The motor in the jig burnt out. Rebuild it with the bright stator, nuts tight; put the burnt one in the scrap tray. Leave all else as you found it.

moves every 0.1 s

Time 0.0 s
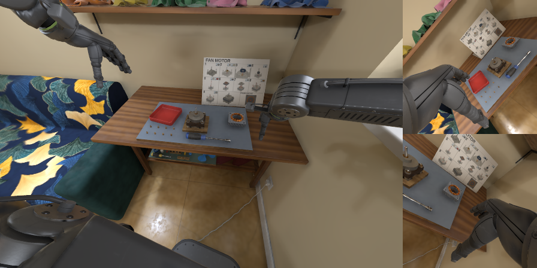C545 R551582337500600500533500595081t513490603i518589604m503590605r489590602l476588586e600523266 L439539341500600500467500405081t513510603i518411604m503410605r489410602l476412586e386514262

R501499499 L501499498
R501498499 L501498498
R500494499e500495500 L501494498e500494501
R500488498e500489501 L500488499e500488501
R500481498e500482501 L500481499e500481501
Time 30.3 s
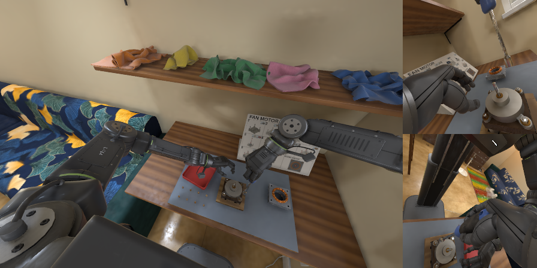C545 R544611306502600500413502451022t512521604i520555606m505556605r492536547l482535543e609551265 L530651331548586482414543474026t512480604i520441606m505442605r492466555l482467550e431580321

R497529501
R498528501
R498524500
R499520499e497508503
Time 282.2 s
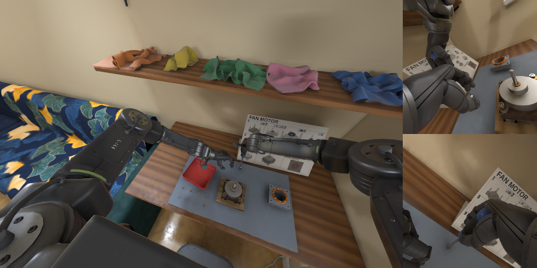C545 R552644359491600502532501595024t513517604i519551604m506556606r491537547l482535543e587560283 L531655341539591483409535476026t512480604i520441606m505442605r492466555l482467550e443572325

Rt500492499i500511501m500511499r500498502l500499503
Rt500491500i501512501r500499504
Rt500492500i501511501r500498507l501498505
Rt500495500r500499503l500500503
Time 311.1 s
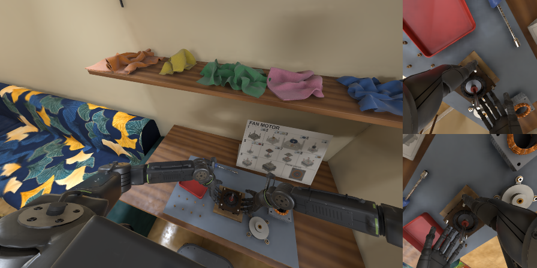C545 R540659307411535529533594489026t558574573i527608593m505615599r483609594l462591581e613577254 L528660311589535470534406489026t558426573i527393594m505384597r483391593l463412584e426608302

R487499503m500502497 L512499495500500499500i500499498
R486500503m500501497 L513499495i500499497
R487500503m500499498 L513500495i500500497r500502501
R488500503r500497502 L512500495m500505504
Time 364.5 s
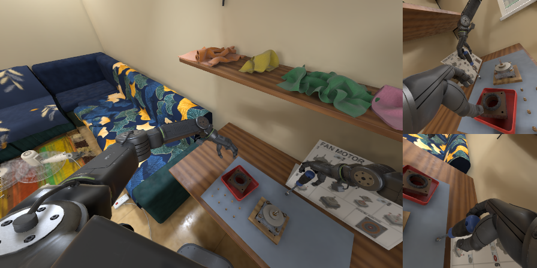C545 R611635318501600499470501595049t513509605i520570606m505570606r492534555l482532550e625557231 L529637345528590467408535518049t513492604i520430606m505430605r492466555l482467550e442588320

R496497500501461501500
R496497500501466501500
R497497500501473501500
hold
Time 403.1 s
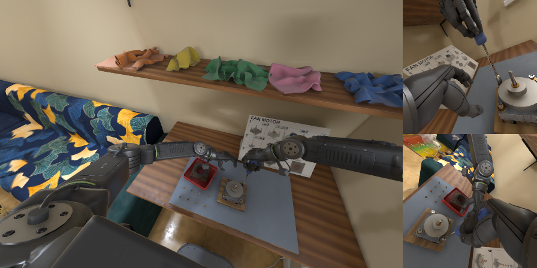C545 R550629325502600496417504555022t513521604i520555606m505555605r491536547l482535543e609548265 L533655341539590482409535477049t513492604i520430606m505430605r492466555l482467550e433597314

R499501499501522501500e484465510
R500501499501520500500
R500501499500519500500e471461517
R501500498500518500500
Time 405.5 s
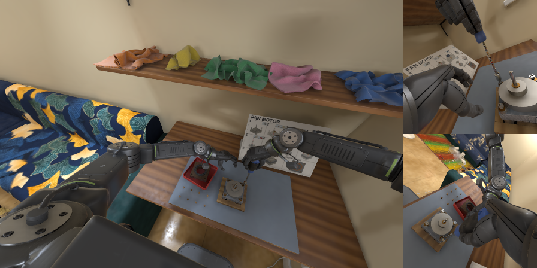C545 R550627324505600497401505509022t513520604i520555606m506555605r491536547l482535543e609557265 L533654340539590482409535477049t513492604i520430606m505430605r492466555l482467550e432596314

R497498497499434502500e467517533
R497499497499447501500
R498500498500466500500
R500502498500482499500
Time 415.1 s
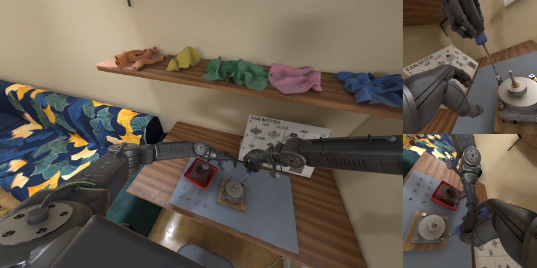C545 R550629325502600494436505577022t513521605i520556606m505555605r491536547l482535543e605537267 L533655340539590482409535477049t513492604i520430606m505430605r492466555l482467550e434596313

R500502498500550500500e521547486
R503501500501560500500
R505500502503561500500
R503499502503546500500
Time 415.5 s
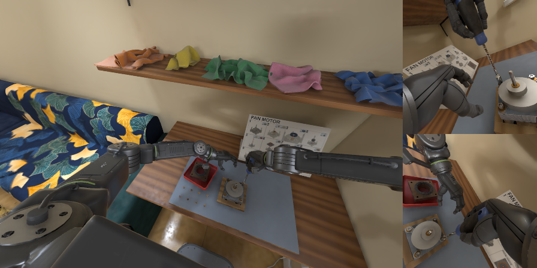C545 R550628325498600494483506598022t512522604i520556606m505556605r491536547l482535543e610550264 L533654341539590482409535477049t513492604i520430606m505430605r492466555l482467550e433596314

R500497501502524500500
R499495500501502500500
R499495499500486500500
R500496498500471500500e505485493
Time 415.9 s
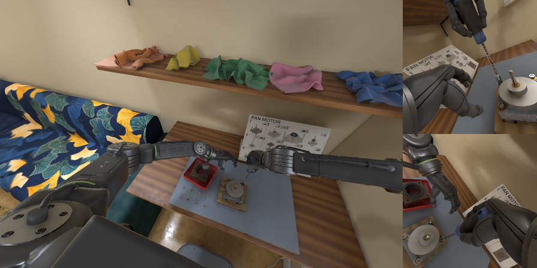C545 R550627325498600496495504600022t513521605i520555606m505556605r491536547l482535543e610552264 L533654340539590482409535477049t513492604i520430606m505430605r492466555l482467550e433596313

R500498497499455500500e501475496
R499498497499445500500
R499498498500446500500
R500496502502452501500e495489504
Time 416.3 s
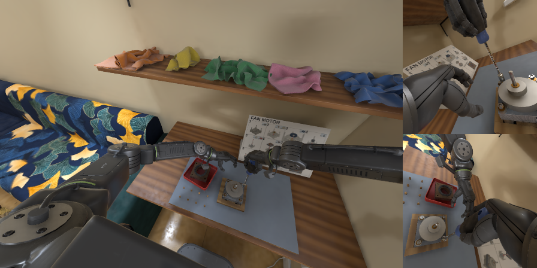C545 R550628323502600493441507581022t513521605i520555606m505556605r491536547l482535543e609544264 L533655340539590482409535477049t513492604i520430606m505430605r492466555l482467550e433597313

R500496503502457501500e507523495
R499497501501454501500e512553493
R500499497500443501500
R501499496500433501500
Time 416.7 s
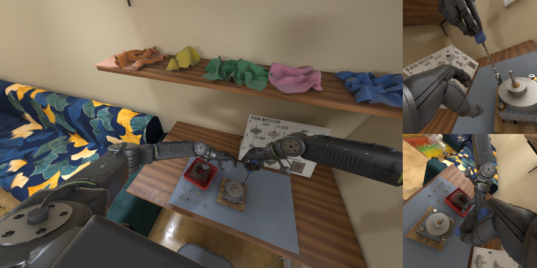C545 R550627325505600495412507547022t513521605i520555606m505556605r491536547l482535543e611554263 L533654340539590482409535477049t513492604i520430606m505430605r492466555l482467550e433596313

R500499496499426502500t502510497e476533526
R498499497499429502500e468520533
R497499497499440502500
R497499498500456501500
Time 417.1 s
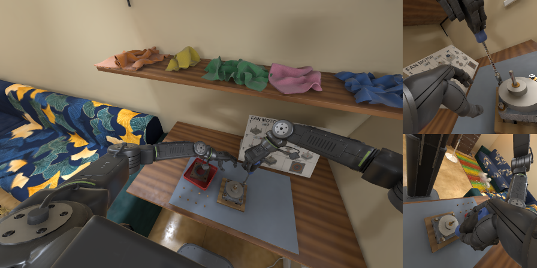C545 R551628324505600499406504466022t513521604i520555606m505555605r491536547l482535543e603563270 L533655340539590482409535477049t513492604i520430606m505430605r492466555l482467550e433596313

R499501498500475500500
R500502498
R501504499
R500504499500502499500
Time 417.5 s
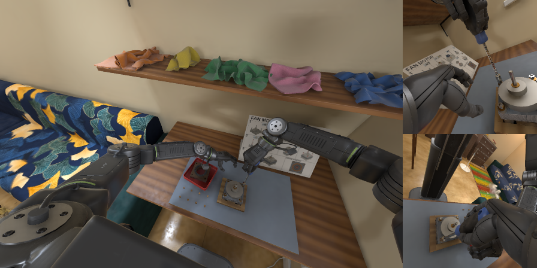C545 R550629324505600500412505452022t513521604i520555606m505555605r491536547l482535543e599564274 L533655340539590482409535477049t513492604i520430606m505430605r492466555l482467550e433596313

R500502499500510499500
R500501499500525499500e512497490
R500501500501546499500
R501501500501564500500e532487468
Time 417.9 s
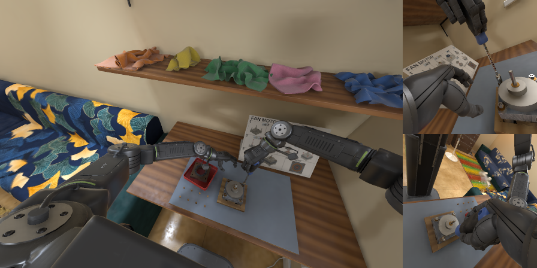C545 R550629324507600498402506481022t513521604i520555606m505555605r491536547l482535543e603563271 L533655340539590482409535477049t513492604i520430606m505430605r492466555l482467550e434597313

R501501500501575500500
R501501500501575501500i499491498e523469475
R500501500502568501500
R499501499502560502500e506473492
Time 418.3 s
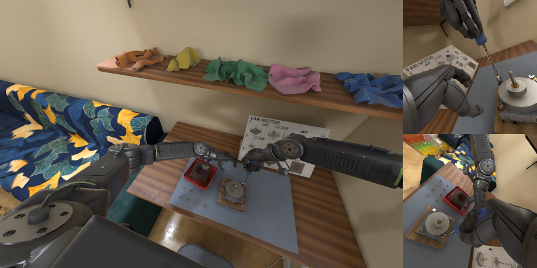C545 R551630325505600495419507558022t514522604i521556606m506556605r491536547l482535543e611555263 L533655341539590482409535477049t513492604i520430606m505430605r492466555l482467550e433597314

R498502498501558502500t500509498i498489497e508505489 Le502500501
R499501498501563501500e508532488
R501501500502566501500
R502500502503563500500
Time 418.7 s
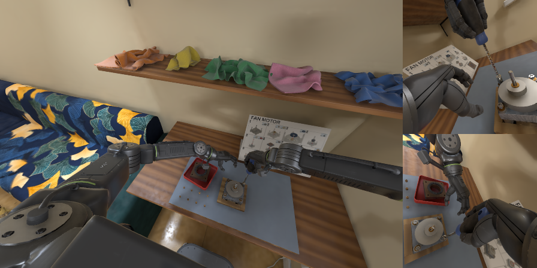C545 R550628324499600493473506596022t513522604i521555606m505556605r491536547l482535543e613558260 L533654340539590482409535477049t513492604i520430606m505430605r492466555l482467550e433596314

R502499502503549500500
R500497501502526500500
R499495500501504500500
R499495499501487500500
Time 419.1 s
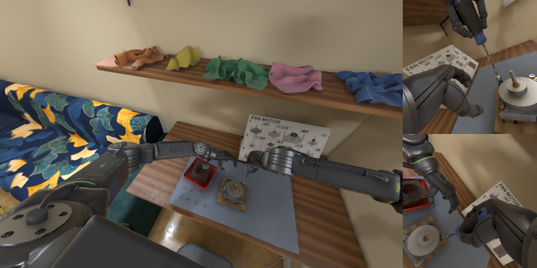C545 R550628325497600496501504600022t513521604i521555606m506555605r491536547l482535543e612563261 L533654340539590482409535477049t513492604i520430606m505430605r492466555l482467550e433596313

R499495498500472499500
R499498497499454499500e506479494
R499499497499441500500
R500498498500437501500
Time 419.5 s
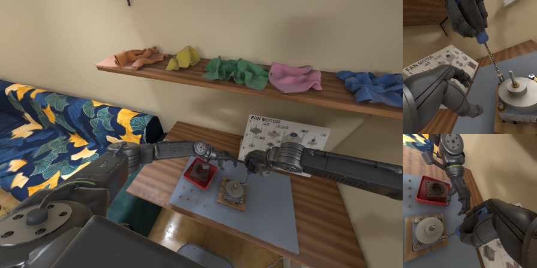C545 R550628324502600493452507588022t513521604i521555606m506555605r491536547l482535543e613558259 L533654340539590482409535477049t513492604i520430606m505430605r492466555l482467550e433596314

R500496500501438502500
R500496501501436502500
R499497500500431502500
R498498498500426502500
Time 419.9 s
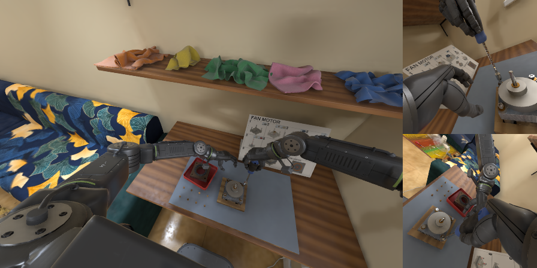C545 R551627324506600495406508534022t513521604i521555606m506555605r491536547l482535543e611559261 L533654340539590482409535477049t513492604i520430606m505430605r492466555l482467550e433596314

R497498497499424503500e469519534
R497498497499432503500e466508536
R497498497499444502500e467496534
R498498498499462501500
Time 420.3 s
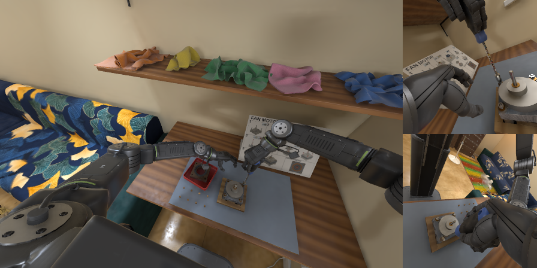C545 R550628324505600499407505463022t513521604i521555606m506555605r491536547l482535543e602563271 L533655340539590482409535477049t513492604i520430606m505430605r492466555l482467550e433596313

hold
hold
hold
hold
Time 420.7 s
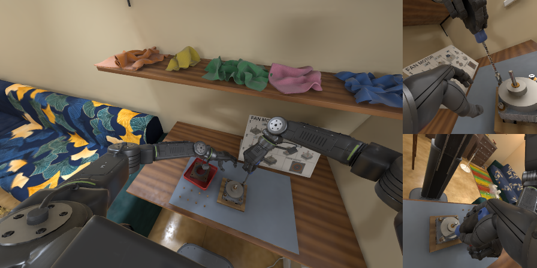C545 R550628324505600499412504452022t513521604i521555606m506555605r491536547l482535543e599562274 L533655340539590482409535477049t513492604i520430606m505430605r492466555l482467550e433596313

hold
R499501499e497497503
R499503499e496496504
R499504499501500500500e497495503
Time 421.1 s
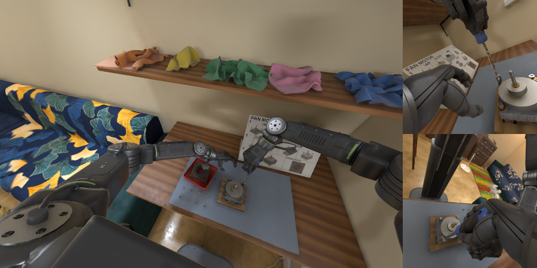C545 R550628324506600499413505452022t513521604i521555606m506555605r491536547l482535543e599562275 L533655340539590482409535477049t513492604i520430606m505430605r492466555l482467550e433596313

R500504498501501500500e499496501
R500503498501508500500e503497498
R500502499500518500500
R500502500500538500500
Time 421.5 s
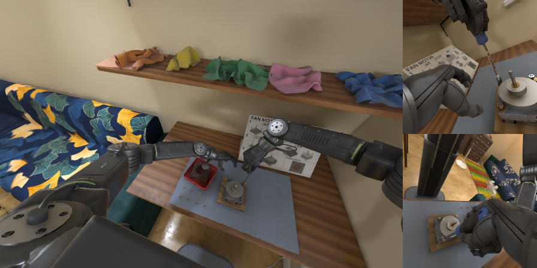C545 R550629324506600500408505462022t513521604i521555606m506555605r491536547l482535543e600560274 L533655340539590482409535477049t513492604i520430606m505430605r492466555l482467550e433596314

R500502500500557500500
R501502500501571500500
R501501500501575501500e523470474
R501501500502566502500t502509498i498491497
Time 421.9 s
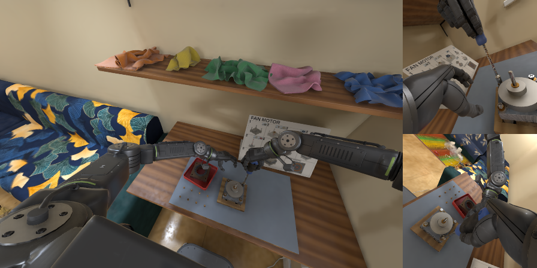C545 R550629325506600496407507535022t513521604i521555606m506556605r491536547l482535543e608555266 L533655341539590482409535477049t513492604i520430606m505430605r492466555l482467550e433596314

R500501500502554502500
R500501499501544502500e487455507
R499501498500539501500e492474504
R498502496499544501500e508515493
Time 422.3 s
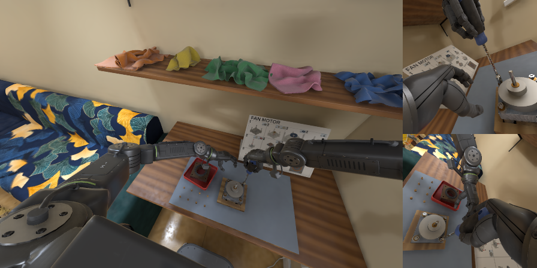C545 R550629325502600494436505576022t514521604i521555606m506555605r491536547l482535543e607541266 L533655340539590482409535477049t513492604i520430606m505430605r492466555l482467550e434596314

R499502498500556500500
R502501501502562500500
R504500502503560500500
R502498502503542500500
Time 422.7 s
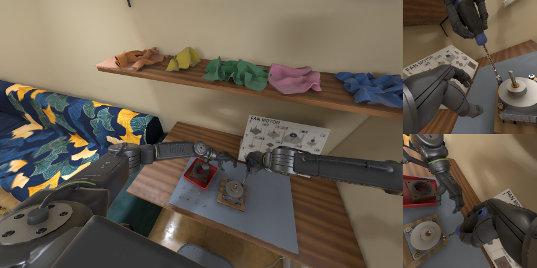C545 R550629325498600495493505600022t514521604i521555606m505556605r491536547l482535543e610553264 L533655341539590482409535477049t513492604i520430606m505430605r492466555l482467550e433596314

R500496501502520500500
R499495500501498500500
R499495499500483500500e503492495
R499496498500467500500e505483493
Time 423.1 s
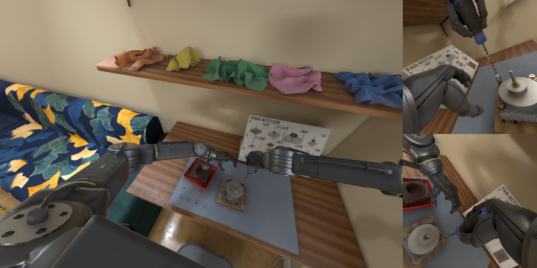C545 R550628325498600496493504600022t514521604i521555606m506555605r491536547l482535543e610554263 L533655340539590482409535477049t513492604i520430606m505430605r492466555l482467550e433596313

R499498497499453500500e501474496
R499498497499445500500
R500498499500446500500
R500496502502451501500e499497501
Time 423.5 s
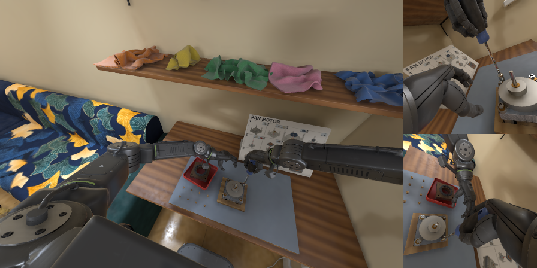C545 R550627324502600493439507579022t514521604i521555606m506555605r491536547l482535543e610545263 L533654340539590482409535477049t513492604i520430606m505430605r492466555l482467550e433595314

R499497502502455501500e505528498
R499498500501448501500e506551497
R500499497500438501500
R500500496499429502500t500510498
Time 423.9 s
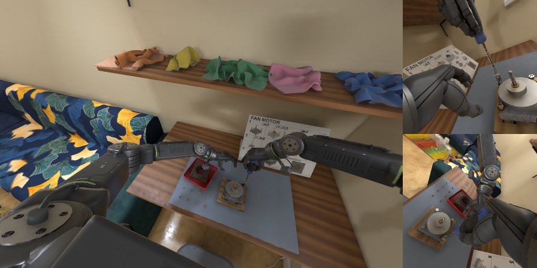C545 R550628324506600496405507532022t514521604i521555606m506555605r491536547l482535543e610556263 L533655340539590482409535477049t513492604i520430606m505430605r492466555l482467550e433596314

R499498497499425503500
R497498497499433503500e468518532
R497498497499445502500
R498500498500464500500
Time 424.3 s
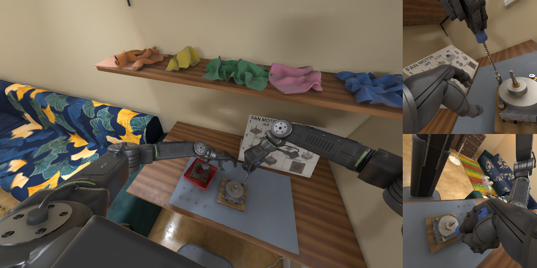C545 R550628323504600499408504461022t513521604i521555606m506555605r491536547l482535543e602564271 L533655340539590482409535477049t513492604i520430606m505430605r492466555l482467550e433596313

R500501498
R500503498
R501504498
R500503499500506499500
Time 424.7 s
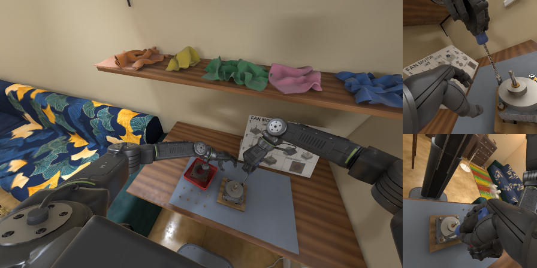C545 R550629324505600500412505452022t513521604i521555606m506555605r491536547l482535543e599565274 L533655340539590482409535477049t513492604i520430606m505430605r492466555l482467550e433596313

R500502499500515500500e507499494
R499500500500534500500
R500499500501554500500e528491473
R500499500501569500500
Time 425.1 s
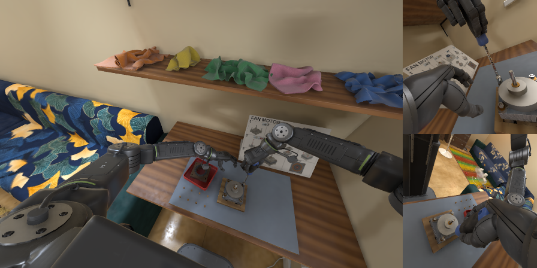C545 R550630324506600498401506490022t513521604i521555606m506555605r491536547l482535543e604564269 L533655340539590482409535477049t513492604i520430606m505430605r492466555l482467550e433596313

R501499500501576500500e529474469
R500499500501573501500
R500498500502565501500e511468487
R498498499501559502500t500508498m499495498e508490489 Le501501500
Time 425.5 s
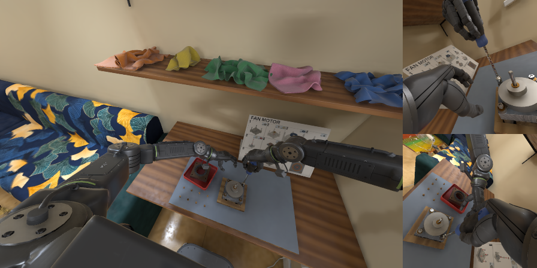C545 R551630325504600494423506564022t514522604i521556606m506556605r491536547l482535543e611555262 L533654340539590482409535477049t513492604i520430606m505430605r492466555l482467550e433596314

R498498498501561501500e508520487
R499497500502566501500e503528494
R501497501503565500500
R502496502504557500500
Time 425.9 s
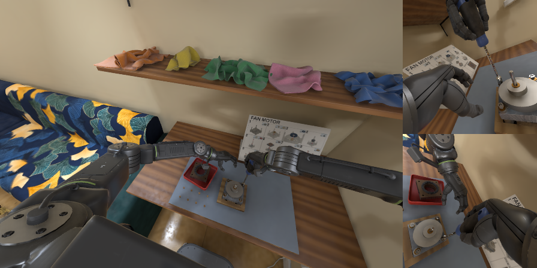C545 R550630324498600494482506598022t513522604i521556606m504556605r491536547l482535543e613561259 L533655340539590482409535477049t513492604i520430606m505430605r492466555l482467550e433596313

R501495502503537499500
R500493501502515499500
R499493500501494499500
R499495498500480499500t501510498m501497500
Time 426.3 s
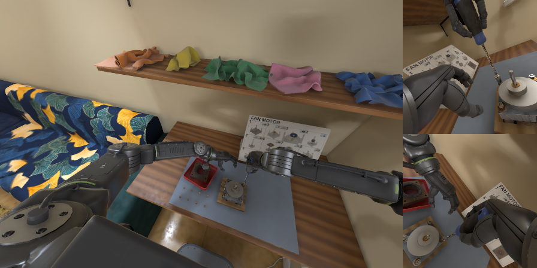C545 R550628325498600496499504600022t513521604i521555606m504555605r491536547l482535543e612564261 L533655340539590482409535477049t513492604i520430606m505430605r492466555l482467550e433596313

R499497498499462499500e507483493
R499499497498447500500
R499499498499438500500
R500497499500438501500
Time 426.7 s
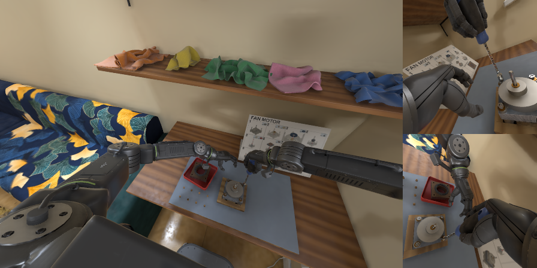C545 R550628324502600493445507583022t513521604i521555606m505555606r491536547l482535543e613558259 L533654340539590482409535477049t513492604i520430606m505430605r492466555l482467550e433596314

R500497501501439502500
R500497501501436502500
R498498499500430502500
R497498497500425502500e474523530
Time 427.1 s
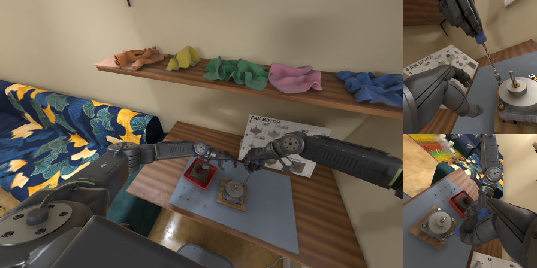C545 R551628324506600496404507526022t513521604i521555606m505555606r491536547l482535543e611560262 L533654340539590482409535477049t513492604i520430606m505430605r492466555l482467550e433596314

R497498497499426503500e467514536
R497497497499436503500e466504536
R498498498499451502500e470496530
R498498498499470500500
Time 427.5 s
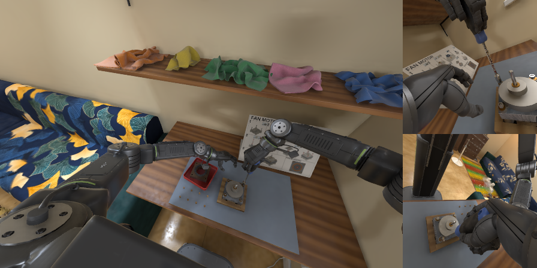C545 R550628324505600500409504459022t513521604i521555606m505555606r491536547l482535543e602563272 L533655340539590482409535477049t513492604i520430606m505430605r492466555l482467550e433596313

hold
hold
Rm500496498
R501499498500499500500
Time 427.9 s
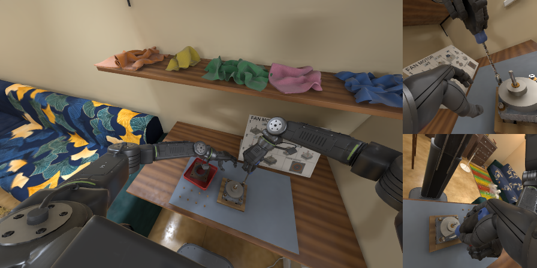C545 R550628324506600500412505452022t513521604i521555606m505555606r491536547l482535543e599562275 L533655340539590482409535477049t513492604i520430606m505430605r492466555l482467550e433596313

hold
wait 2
R499500498t501516496i498489497m499494497
R499502498t502521493i498486495m499491496e497497503
R499504498t502522493e497498503
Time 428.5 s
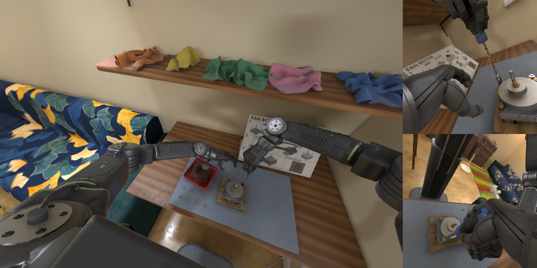C545 R550628323505600500413505451021t513521604i521554606m505554605r491536547l482535543e599562275 L533655340539590482409535477049t513492604i520430606m505430605r492466555l482467550e433596313

R499505499500504500500e498498502
R499503499500520500500
R499502500500538500500
R500502500501553500500e528494473
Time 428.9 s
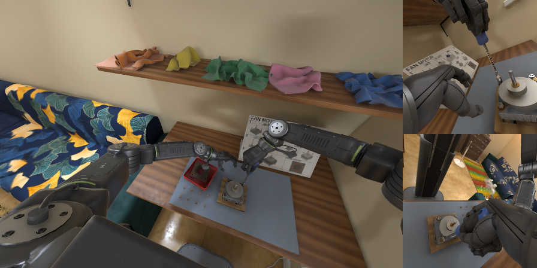C545 R550629324506600499406505467020t513522604i522554605m504554605r491536547l482535543e601561273 L533655340539590482409535477049t513492604i520430606m505430605r492466555l482467550e434596313

R501502500501560501500
R501502500501562501500e524479476
R501502500501559501500
R500501499501543502500
